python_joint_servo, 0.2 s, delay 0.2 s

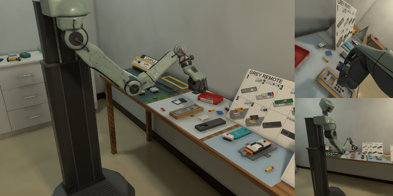R joints -76 37 89 -36 -107 52, 340 589 125, 0 0 -100, 99 12 0, 15, tips 23 31 130, 23 78 131, 8 53 77, -13 51 68. Torso joints 572. Base. Camera 1378 -462 737, -76 51 -40, 57 82 -3
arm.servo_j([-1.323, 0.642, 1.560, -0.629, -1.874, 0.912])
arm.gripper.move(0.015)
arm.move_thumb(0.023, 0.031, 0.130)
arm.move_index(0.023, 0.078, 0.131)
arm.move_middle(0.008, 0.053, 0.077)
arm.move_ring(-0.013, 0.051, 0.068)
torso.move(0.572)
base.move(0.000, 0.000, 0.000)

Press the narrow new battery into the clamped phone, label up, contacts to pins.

arm.gripper.move(0.000)
arm.move_thumb(0.024, 0.049, 0.123)
arm.move_index(0.026, 0.061, 0.123)
arm.move_ring(-0.013, 0.051, 0.069)
base.move(0.103, 0.000, 0.001)
